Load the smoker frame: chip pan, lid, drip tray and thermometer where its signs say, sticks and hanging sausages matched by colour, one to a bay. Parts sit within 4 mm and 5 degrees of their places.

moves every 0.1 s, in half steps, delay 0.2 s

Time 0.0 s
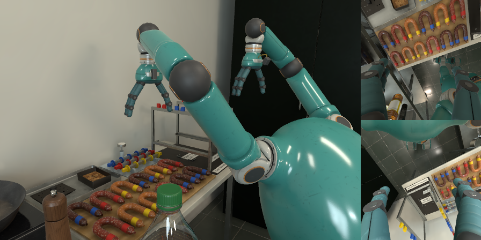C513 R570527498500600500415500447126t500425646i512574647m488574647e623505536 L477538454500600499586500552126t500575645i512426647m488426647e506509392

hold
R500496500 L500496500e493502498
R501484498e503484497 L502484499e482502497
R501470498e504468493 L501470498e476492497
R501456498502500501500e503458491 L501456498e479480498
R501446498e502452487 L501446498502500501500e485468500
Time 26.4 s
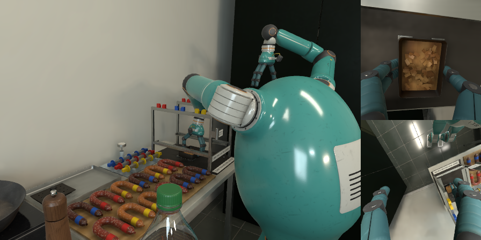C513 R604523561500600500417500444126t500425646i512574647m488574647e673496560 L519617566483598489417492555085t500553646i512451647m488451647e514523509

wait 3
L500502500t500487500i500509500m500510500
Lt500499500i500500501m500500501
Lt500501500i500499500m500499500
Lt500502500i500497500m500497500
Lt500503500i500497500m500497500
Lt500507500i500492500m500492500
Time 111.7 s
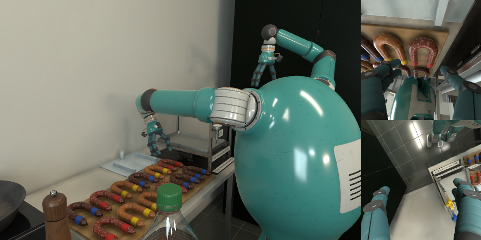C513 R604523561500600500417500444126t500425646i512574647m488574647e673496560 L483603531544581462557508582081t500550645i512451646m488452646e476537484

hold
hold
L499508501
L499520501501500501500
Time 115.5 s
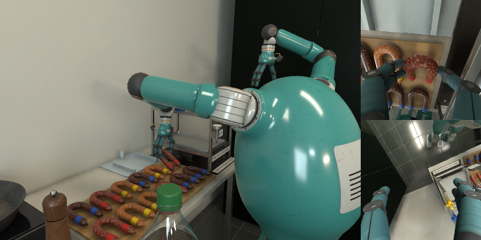C513 R604523561500600500417500444126t500425646i512574647m488574647e673496560 L485606531498600491555508583065t500543645i512459647m488461646e466521470

L472396506519530504500
L470396505519532504500
L472396504519532504500e494456445
L476398505519532504500
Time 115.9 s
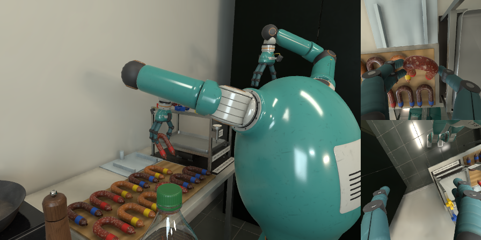C513 R604523561500600500417500444126t500425646i512574647m488574647e673496560 L480585532492599508569500572064t500542645i512459647m488463647e464510460

L482400505520530502500
L486406506520530502500
L489406509519532504500
L490408510519532504500
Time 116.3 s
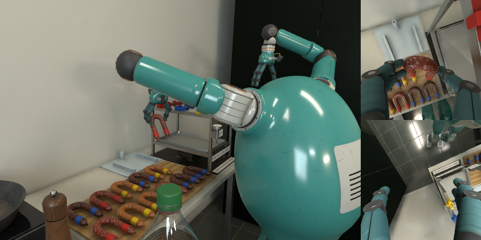C513 R604523561500600500417500444126t500425646i512574647m488574647e673495559 L475563534493597525584493554064t500542645i512459647m488463647e463503448

L493410513519532504500
L498414517519532504500e504484481
L501418520521532504500e505482486
L506426525521532504500e504490496
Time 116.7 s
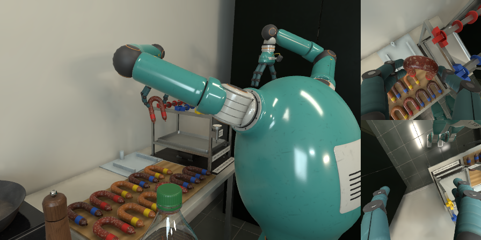C513 R604523561500600500417500444126t500425646i512574647m488574647e673495559 L474543537498592540595489530064t500542645i512459647m488463647e462499441

L511432532519532504500
L517442541519532504500
L521456547521532504500
L526466554521532504500
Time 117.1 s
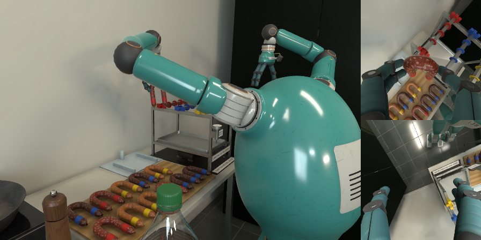C513 R604523561500600500417500444126t500425646i512574647m488574647e673495559 L475527543507585553599490505064t500542645i512459647m488463647e463497440

L531476560520532505500
L536486567520532505500
L539494572520532502500
L540500577520532502500
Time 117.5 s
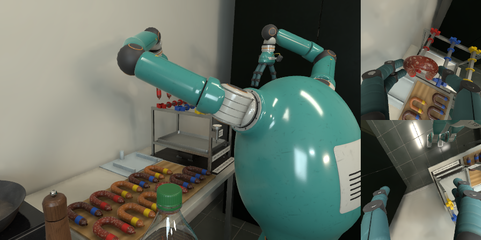C513 R604523561500600500417500444126t500425646i512574647m488574647e673495559 L482520556518576562598494479064t500542645i512459647m488463647e464498448

L540506577521532504500e513524559
L545510581519526504500e522518567
L548514583513518504500
L552518588509512503500
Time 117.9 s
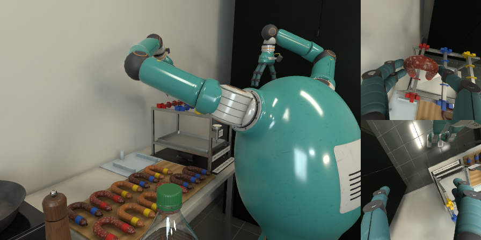C513 R604523561500600500417500444126t500425646i512574647m488574647e673496560 L491520572532567567590501456064t500542645i512459647m488463647e466503461

L549522585
L542520572
L528512549
L516506526
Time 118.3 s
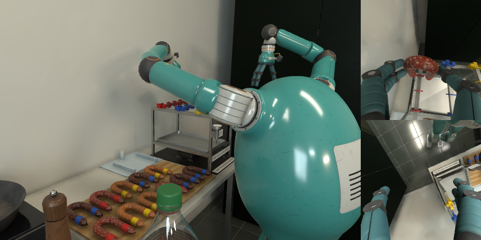C513 R604523561500600500417500444126t500425646i512574647m488574647e673496560 L501525591536564567586504450064t500542645i512459647m488463647e475507478

hold
hold
L499500499
hold
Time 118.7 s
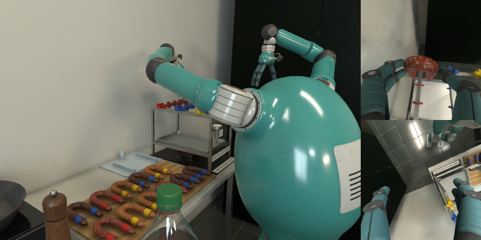C513 R604523561500600500417500444126t500425646i512574647m488574647e673496560 L504526596536564568587504450064t500542645i512459647m488463647e480508485

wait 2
L500504500497496500500
L500514503496492502500
L502534504494490500500
L499556504496490499500
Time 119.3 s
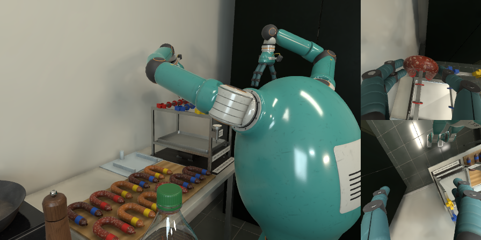C513 R604523561500600500417500444126t500425646i512574647m488574647e673496560 L504526596535565568587504451064t500542645i512459647m488463647e480507485

L499574501
L499578501
L500574500
L500564500
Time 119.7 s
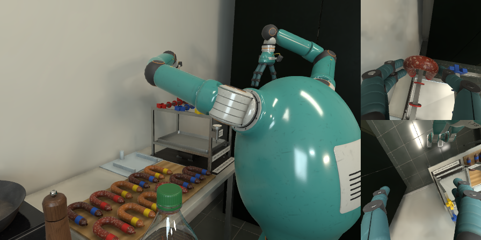C513 R604523561500600500417500444126t500425646i512574647m488574647e673496560 L504538597531567568590502456064t500542645i512459647m488463647e479511484

L500548500
L500534500e499508501
L501520499
L500508500499500501500
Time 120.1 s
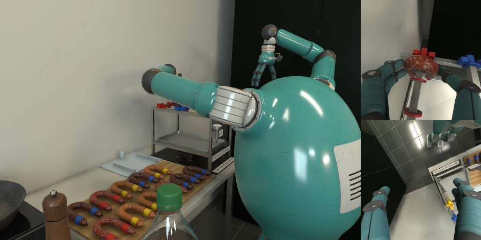C513 R604523561500600500417500444126t500425646i512574647m488574647e673496560 L504552597531566568590502457064t500542645i512459647m488463647e476518484

L500506500
hold
hold
hold
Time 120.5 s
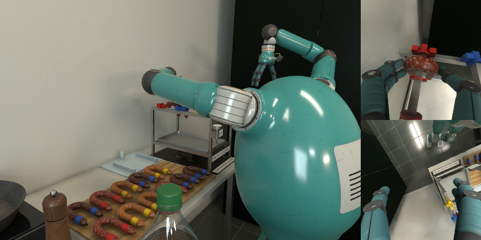C513 R604523561500600500417500444126t500425646i512574647m488574647e673495559 L504555597531567567590502457064t500542645i512459647m488462647e477518484

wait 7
Lt500485498i500514498m500509498
Lt500494500i500506500m500504500
Lt500501500i500499500m500499500
Lt500502500i500498500m500498500
Lt500503500i500497500m500497500
Lt500503500i500497500m500496500
Lt500506500i500493500m500490500
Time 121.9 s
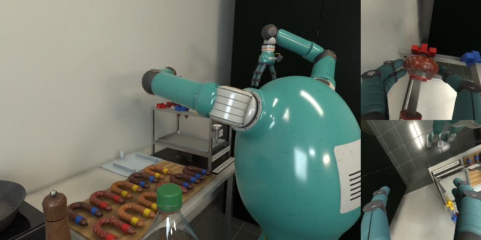C513 R604523561500600500417500444126t500425646i512574647m488574647e673495559 L504555597531567567590502456068t500544645i512457647m488461647e477518484

Lt500506500m500492500
Lt500503500i500497500m500495500
hold
Lt500499500i500501500
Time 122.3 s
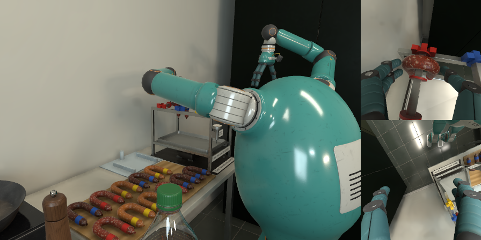C513 R604523561500600500417500444126t500425646i512574647m488574647e673495559 L504555597531567567590502457081t500550645i512451647m488453647e477518484

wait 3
L498492496
L495482490
L491466480499500499500
L485454472496496496500
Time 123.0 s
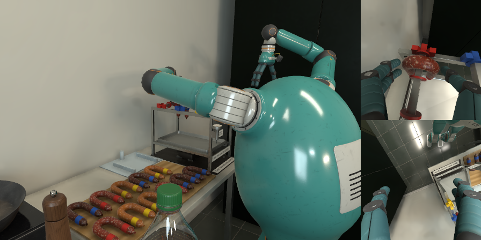C513 R604523561500600500417500444126t500425646i512574647m488574647e673495559 L504554597531567567590502457082t500550645i512451647m488452647e476518484

L479450469487490493500
L475452468477486489500
L473460464470484488500
L472466460470482488500
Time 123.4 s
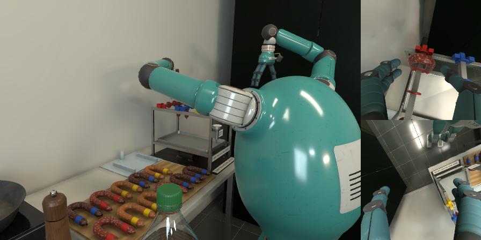C513 R604523560500600500417500444126t500425646i512574647m488574647e673495559 L500544591530571564592496461082t500550645i512451647m488452647e475512480

L470472456470482488500
L470478453470482488500
L470484450469484490500
L470490447469484490500
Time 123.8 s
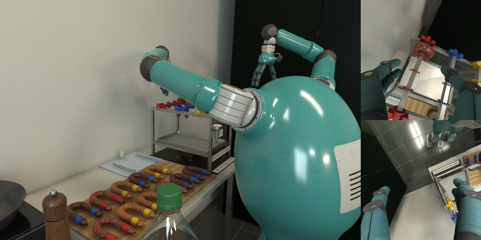C513 R604523561500600500417500444126t500425646i512574647m488574647e673495559 L494537581530581551595480476082t500550645i512451647m488452647e476506479

L472496446469482490500
L470500444467482491500
L470506441467484491500
L471514443467484491500
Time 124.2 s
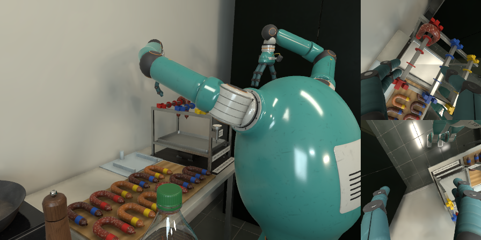C513 R604523561500600500417500444126t500425646i512574647m488574647e673495559 L488536569531589534595469494082t500550645i512451647m488452647e476502477

L471522443467482491500
L473528441467484494500
L473538441466484495500
L476546444467482497500
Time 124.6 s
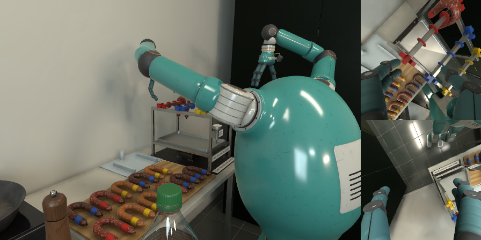C513 R604523561500600500417500444126t500425646i512574647m488574647e673495559 L482539556534593516592464514082t500550645i512451647m488452647e475502475

L477554445467482497500e487514485
L480562445467482497500e485516486
L480568445469482498500
L483572448470482499500
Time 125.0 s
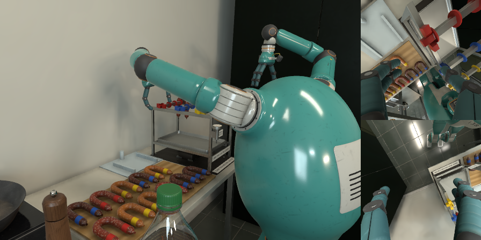C513 R604523561500600500417500444126t500425646i512574647m488574647e673496560 L477550543536593498588467535082t500550645i512451647m488452647e472505473

L484580450469480501500
L487586452468480502500
L489590454470480502500
L489592454472478504500
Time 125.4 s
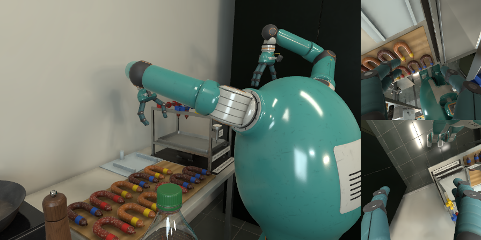C513 R604523561500600500417500444126t500425646i512574647m488574647e673496560 L473567531538591481581477554082t500550645i512451647m488452647e468511470

L490594452472478504500
L492594454473478505500e494538500
L492592456475478506500e497538503
L493584461476478505500e499540501
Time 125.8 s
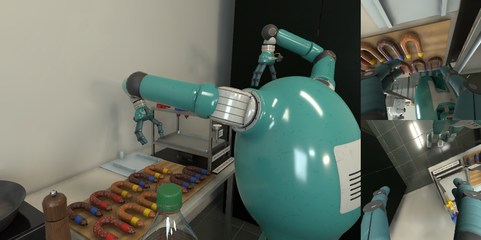C513 R604523561500600500417500444126t500425646i512574647m488574647e673496560 L471587521540586468571493570082t500550645i512451647m488452647e466520469

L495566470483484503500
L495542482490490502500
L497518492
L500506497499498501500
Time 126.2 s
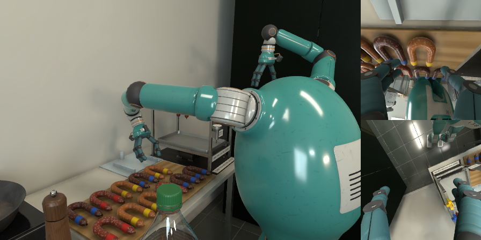C513 R604523561500600500417500444126t500425646i512574647m488574647e673496560 L470603513543581461561506579082t500550645i512451647m488452647e465528469

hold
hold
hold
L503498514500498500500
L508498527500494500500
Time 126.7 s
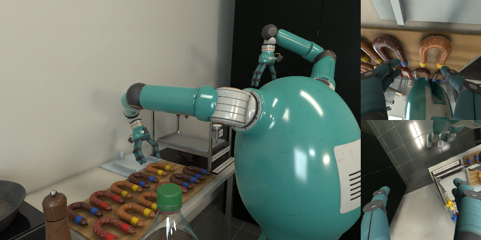C513 R604523561500600500417500444126t500425646i512574647m488574647e673496560 L470605512543581460559508580082t500550645i512451647m488452647e465529469

L511498532500492500500
L508500529500492500500
L505500518
hold
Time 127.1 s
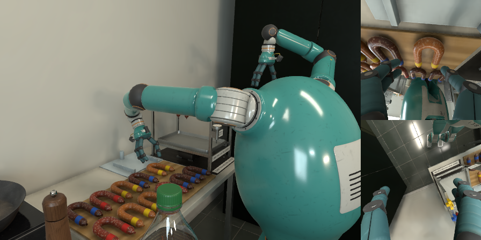C513 R604523561500600500417500444126t500425646i512574647m488574647e673496560 L471604517544581462556508582082t500550645i512451647m488452647e467531473

hold
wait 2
L500510500
L503520500
L504534498
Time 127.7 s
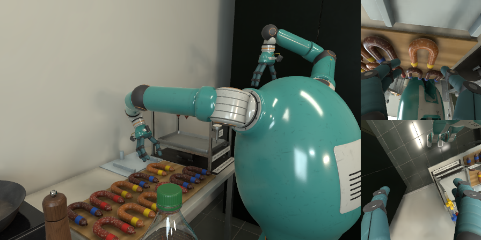C513 R604523561500600500417500444126t500425646i512574647m488574647e673496560 L472604519545581463555508583082t500550645i512451647m488452647e468532475

L504542498
L504542498
L504536498
L501524499
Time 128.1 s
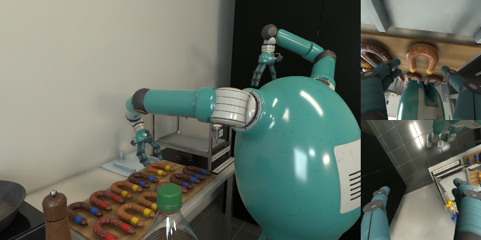C513 R604523561500600500417500444126t500425646i512574647m488574647e673496560 L472611519545581463555508583082t500550645i512451647m488452647e469536475

L500514500
L500508500
hold
hold
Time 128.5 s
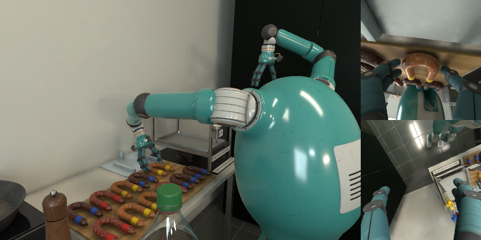C513 R604523561500600500417500444126t500425646i512574647m488574647e673496560 L473617519545581463555508583082t500550645i512451647m488452647e470539476

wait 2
Lt500495500i500505500m500505500
hold
Li500505500m500505500
Lt500497500i500505500m500505500
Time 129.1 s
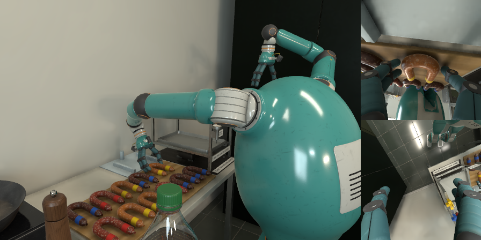C513 R604523561500600500417500444126t500425646i512574647m488574647e673496560 L473617519545581463555508583081t500550645i512452647m488452647e470539476

Lt500502500i500505500m500501500
Lt500498501i500502500m500502500
Lt500490500i500506500m500507500
Lt500482499i500511499m500513499
L500498500503500503500t500481498i500513499m500513499
L501494499504500507500t500480497i500515498m500515498
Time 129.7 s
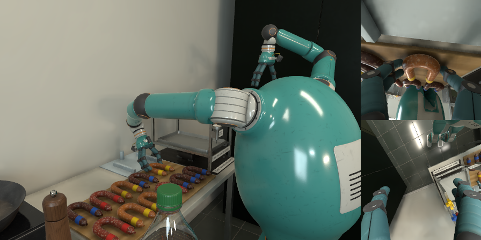C513 R604523561500600500417500444126t500425646i512574647m488574647e673496560 L473617519545581463555508583072t500546646i512457647m488458647e470539476

L500488497508500515500i500516498m500516498
L501482499513500524500t500481497i500517498m500516498
L503474497519500529500
L506472497521500531500e480432454
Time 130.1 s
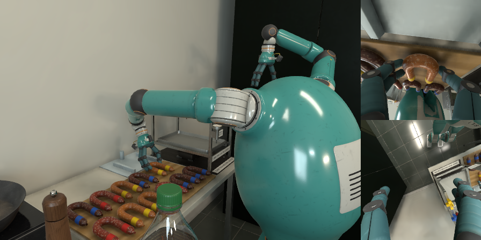C513 R604523561500600500417500444126t500425646i512574647m488574647e673496560 L473615518538586467554508584067t500543645i512458647m488460646e467535473

L506474497521500531500e488436461
L504476498521500531500
L504476498519500532500
L504474498521500533500
